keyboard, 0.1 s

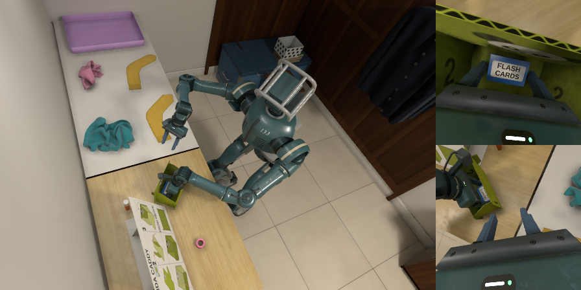R -47 1110 722, -26 86 -43, -85 0 52, 50. L -24 1274 563, -29 95 8, 27 -1 96, 89. Base. Camera 1300, 15 82 55, 98 -18 0

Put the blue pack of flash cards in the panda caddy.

-
